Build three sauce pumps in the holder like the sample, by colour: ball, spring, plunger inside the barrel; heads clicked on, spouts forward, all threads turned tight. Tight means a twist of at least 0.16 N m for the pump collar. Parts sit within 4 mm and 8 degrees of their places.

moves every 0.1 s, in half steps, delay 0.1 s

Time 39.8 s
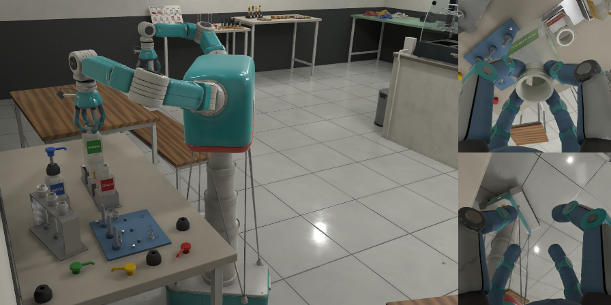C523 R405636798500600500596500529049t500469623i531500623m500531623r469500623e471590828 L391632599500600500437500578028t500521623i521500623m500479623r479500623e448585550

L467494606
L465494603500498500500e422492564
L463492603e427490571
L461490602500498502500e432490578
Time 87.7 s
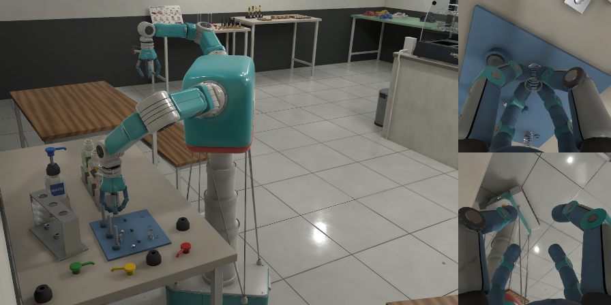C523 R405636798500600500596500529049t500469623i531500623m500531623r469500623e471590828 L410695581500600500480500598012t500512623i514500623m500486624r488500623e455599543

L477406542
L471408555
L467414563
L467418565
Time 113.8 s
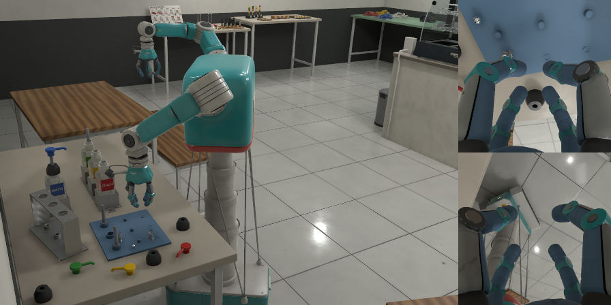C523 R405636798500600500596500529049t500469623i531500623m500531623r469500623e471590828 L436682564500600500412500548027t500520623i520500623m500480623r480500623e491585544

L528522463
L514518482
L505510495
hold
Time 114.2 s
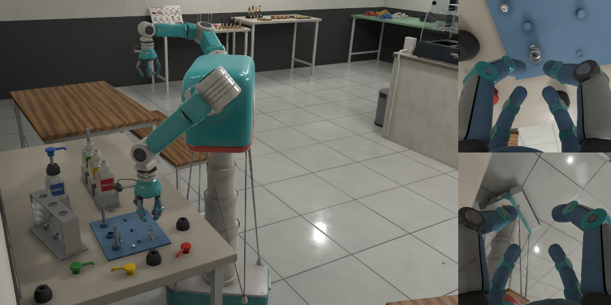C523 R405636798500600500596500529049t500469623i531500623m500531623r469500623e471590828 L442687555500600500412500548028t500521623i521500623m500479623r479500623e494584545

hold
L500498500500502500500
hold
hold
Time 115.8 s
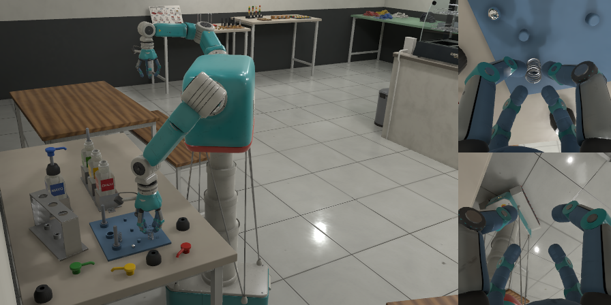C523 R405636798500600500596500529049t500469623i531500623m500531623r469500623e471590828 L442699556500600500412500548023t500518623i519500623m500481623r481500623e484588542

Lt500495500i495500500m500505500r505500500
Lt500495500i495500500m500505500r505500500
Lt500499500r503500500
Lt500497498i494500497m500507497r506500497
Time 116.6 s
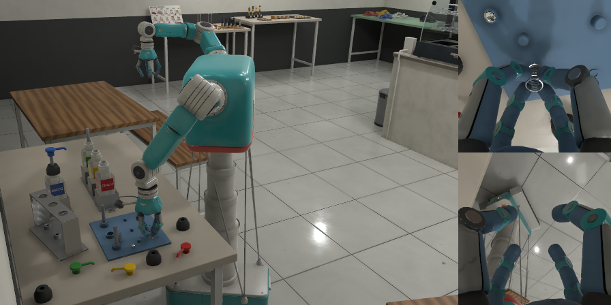C523 R405636798500600500596500529049t500469623i531500623m500531623r469500623e471590828 L442701556500600500412500548012t500512622i513500623m500487623r487500623e482589542

L494460511
L484452521
L467448542
L451448562
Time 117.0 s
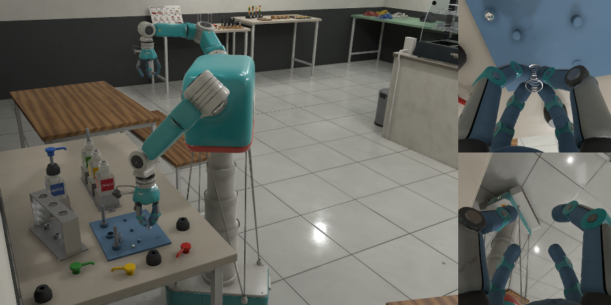C523 R405636798500600500596500529049t500469623i531500623m500531623r469500623e471590828 L440692559500600500412500548012t500512622i513500623m500487623r487500623e487586543

L443448574
L442444578
L441442580500498500500
L440444578
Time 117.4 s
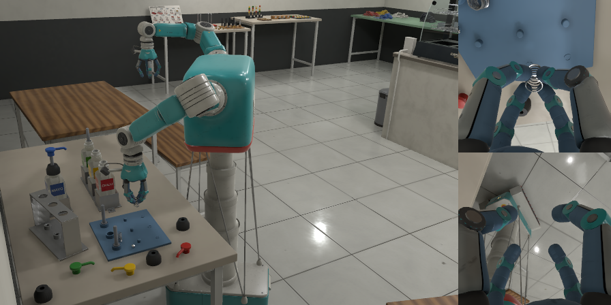C523 R405636798500600500596500529049t500469623i531500623m500531623r469500623e471590828 L428681575500600500412500548012t500512622i513500623m500487623r487500623e481588542

L440444578
L440442578
L440442578
L442444578e409494527
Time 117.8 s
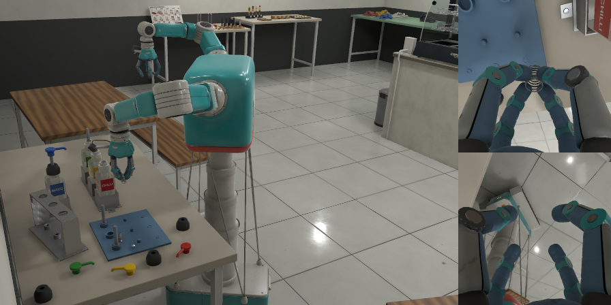C523 R405636798500600500596500529049t500469623i531500623m500531623r469500623e471590828 L415669592500600500412501548012t500512622i513500623m500487623r487500623e465591543

L441448580e408490535
L439452582500500502500
L437460583
L434468585
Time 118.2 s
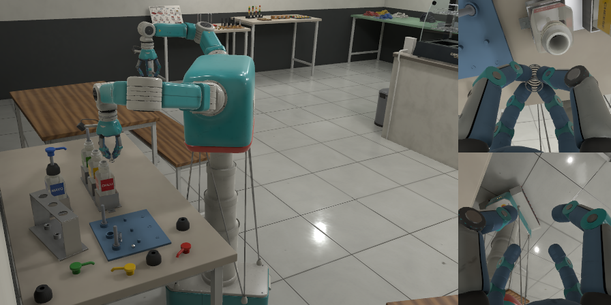C523 R405636798500600500596500529049t500469623i531500623m500531623r469500623e471590828 L402658610500600499412500548012t500512622i513500623m500487623r487500623e445590550

L434478587
L436484587
L442488576e434498566
L455492561e450500557
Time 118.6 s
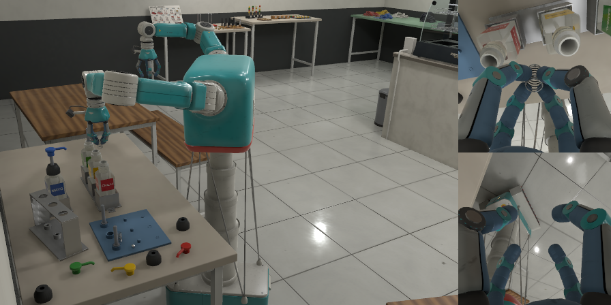C523 R405636798500600500596500529049t500469623i531500623m500531623r469500623e471590828 L388654628500600499412501548012t500512622i513500623m500487623r487500623e425590564

L472504537e471502535
L488514518
L497510506
hold
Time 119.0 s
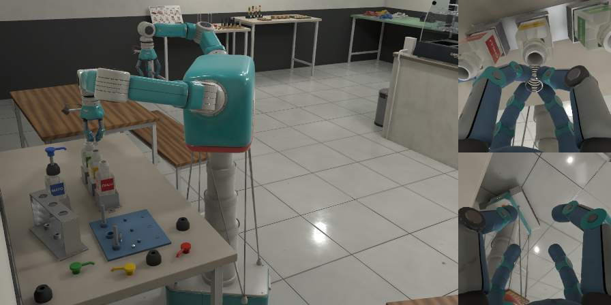C523 R405636798500600500596500529049t500469623i531500623m500531623r469500623e471590828 L382656636500600499412501548012t500512622i513500623m500487623r487500623e418590573

L502498498m500515491
L502498498
hold
hold
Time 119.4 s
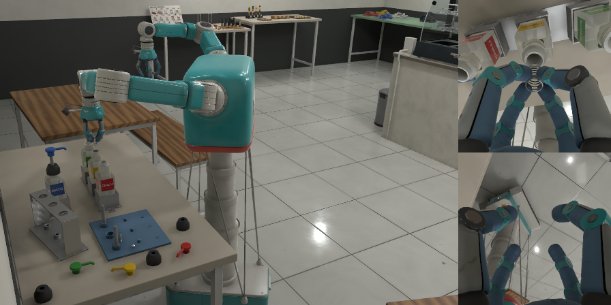C523 R405636798500600500596500529049t500469623i531500623m500531623r469500623e471590828 L382656636500600499412500548012t500512622i513500623m500487623r487500623e418590573

L502506500
L500514500
L500520500
L500524498
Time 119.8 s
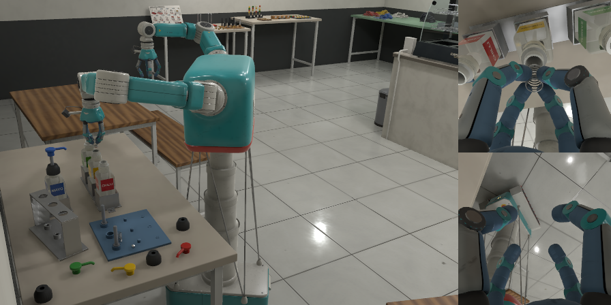C523 R405636798500600500596500529049t500469623i531500623m500531623r469500623e471590828 L382658636500600500412500548012t500512623i513500623m500487623r487500623e417591573

L502524498
L502520500
L502516500
L502514500
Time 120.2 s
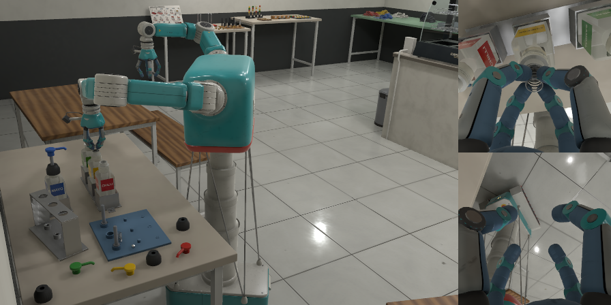C523 R405636798500600500596500529049t500469623i531500623m500531623r469500623e471590828 L382663636500600500412500548012t500512623i513500623m500487623r487500623e416594573

hold
hold
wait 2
Lt500494497i489500495m500511495r511500495
L500498498500502500500t500498499i496500498m500504498r504500498
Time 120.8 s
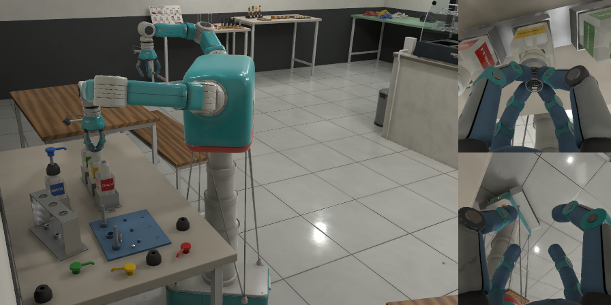C523 R405636798500600500596500529049t500469623i531500623m500531623r469500623e471590828 L382665636500600500412500548012t500512623i513500623m500487623r487500623e416595574

Lt500501500i501500500m500499500r499500500
L502496500500500500500t500502500i502500500m500498500r498500500
L502484498500498500500t500503500i503500500m500497500r497500500
L505472495t500503500i503500500m500497500r497500500
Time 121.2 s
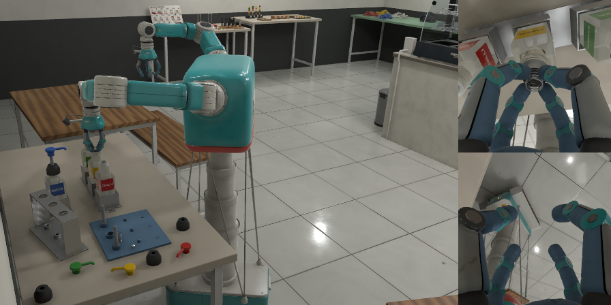C523 R405636798500600500596500529049t500469623i531500623m500531623r469500623e471590828 L382665636500600500412500548016t500514623i515500623m500485623r485500623e416595574

L513470476
L521474453t500502500i502500500r498500500
L531484427t500502500
L539496408m500499500
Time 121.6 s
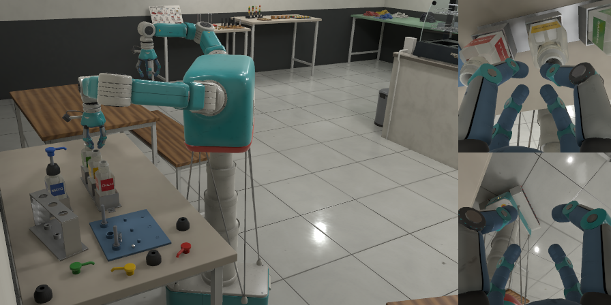C523 R405636798500600500596500529049t500469623i531500623m500531623r469500623e471590828 L385659629500600500412500548021t500517623i518500623m500482623r482500623e420592569

L542504398i501500500
L543508396
L545512397500500500500
L544516399
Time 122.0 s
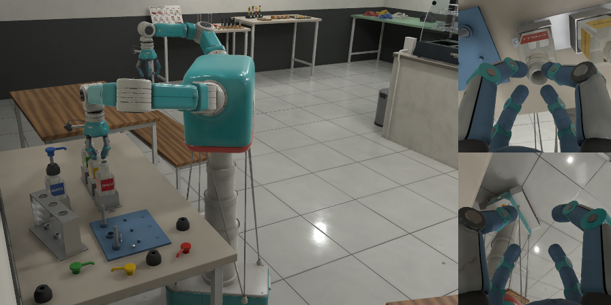C523 R405636798500600500596500529049t500469623i531500623m500531623r469500623e471590828 L393661606500600500412500548023t500518623i519500623m500482623r482500623e437592554

L542520398
L542524398
L542526400
L542526400
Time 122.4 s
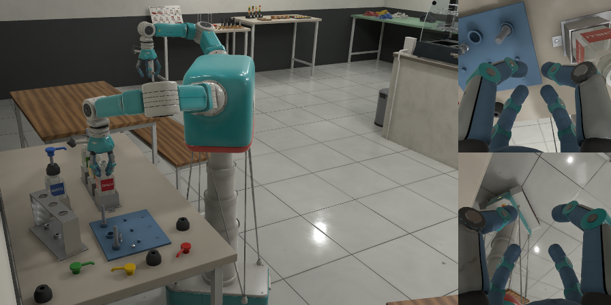C523 R405636798500600500596500529049t500469623i531500623m500531623r469500623e471590828 L402666585500600500412500548024t500518623i519500623m500481623r482500623e457591544

L542524398
L542524400
L542526402
L542526402
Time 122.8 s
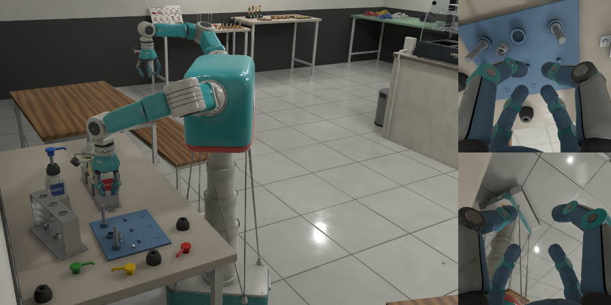C523 R405636798500600500596500529049t500469623i531500623m500531623r469500623e471590828 L411672563499600500412499548024t500518623i519500623m500481623r482500623e473589542

L538522410
L532520423e527502499
L522518449
L511514474
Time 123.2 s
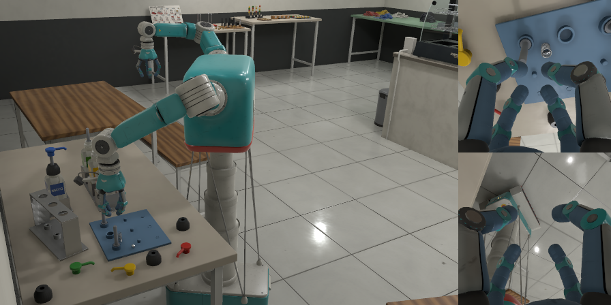C523 R405636798500600500596500529049t500469623i531500623m500531623r469500623e471590828 L418678544499600500412499548024t500518623i519500623m500481623r482500623e481588542

L506508489
hold
L500498500
hold
L500500500
L500508500500500498500
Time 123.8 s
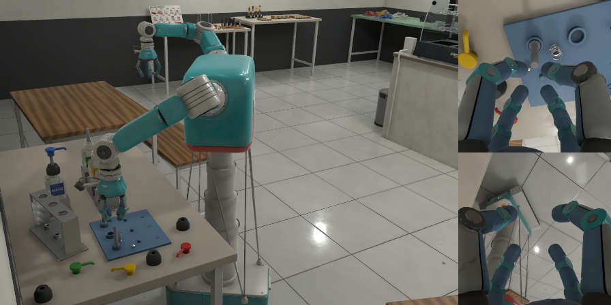C523 R405636798500600500596500529049t500469623i531500623m500531623r469500623e471590828 L419680542499600500412499548024t500518623i519500623m500481623r482500623e482588542

L500520500
L500532500
L502538500t500496500i495500500m500504500r504500500
L502534500m500505500r505500500
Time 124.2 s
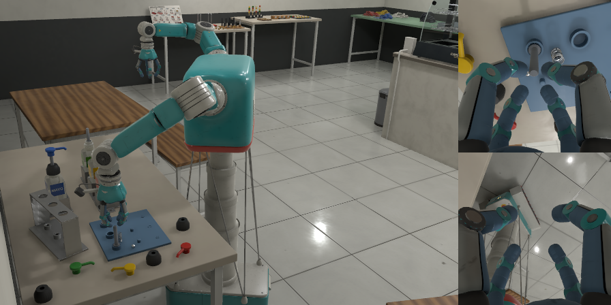C523 R405636798500600500596500529049t500469623i531500623m500531623r469500623e471590828 L419685542500600500412500548023t500518623i519500623m500481623r482500623e478589541

L500524500t500495500i495500500m500505500
L500512500t500495500i494500500m500505500r505500500
Lt500496500i494500500m500505500r505500500
Lt500495500i494500500m500505500r505500500
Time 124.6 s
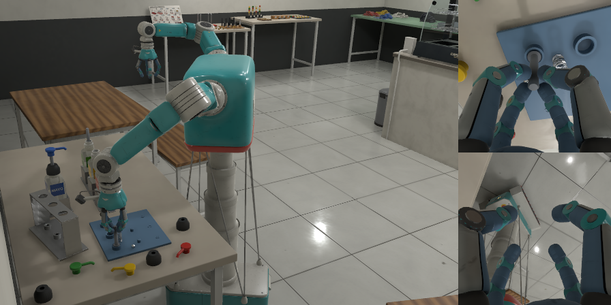C523 R405636798500600500596500529049t500469623i531500623m500531623r469500623e471590828 L418690542500600500412500548012t500512623i513500624m500487623r487500623e475591541

Lt500495500i494500499m500506499r506500499
Lt500499500i497500499m500502499r502500499
Lt500496497i492500495m500508495r508500495
L502496500t500493494i486500491m500513492r513500492
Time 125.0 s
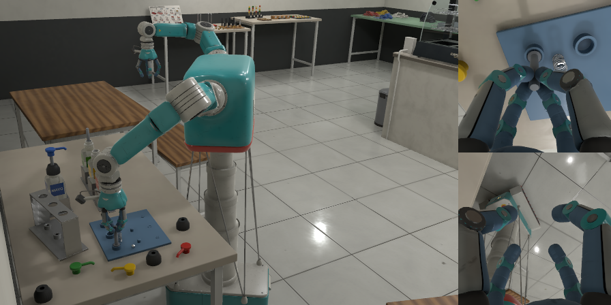C523 R405636798500600500596500529049t500469623i531500623m500531623r469500623e471590828 L419690542500600500412500548008t500510624i510500624m500489624r489500624e475591541

L502486500t500490494i483500490m500516491r516500491
L500470500i484500491m500515492
L497450506i485500491
L493438517
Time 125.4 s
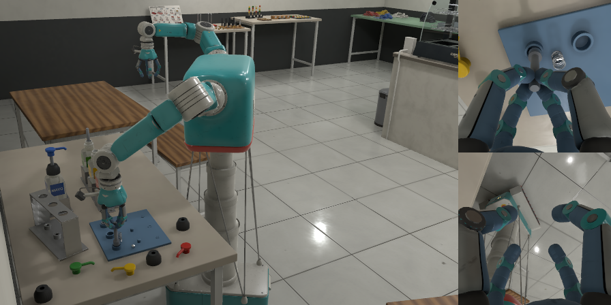C523 R405636798500600500596500529049t500469623i531500623m500531623r469500623e471590828 L419686542500600500412500548006t500509622i509500623m500490623r490500623e477590541

L483440546
L472446570
L465448585
L463446593
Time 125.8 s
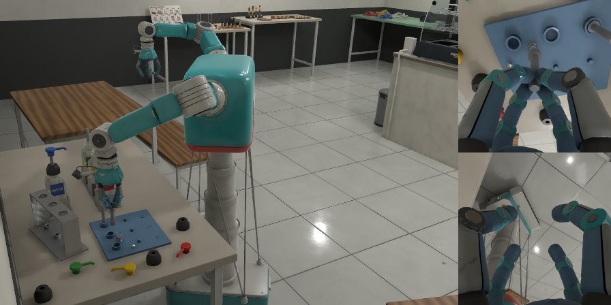C523 R405636798500600500596500529049t500469623i531500623m500531623r469500623e471590828 L414674554500600500412500548006t500509622i509500623m500490623r490500623e479588542

L463446595
L463446593
L461446594502500500500
L461446594
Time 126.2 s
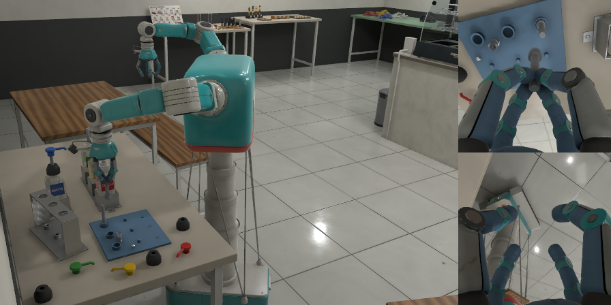C523 R405636798500600500596500529049t500469623i531500623m500531623r469500623e471590828 L406662574500600500412500548006t500509622i509500623m500490623r490500623e470589542

L463446593
L463446593e424492524
L463450595
L463452597
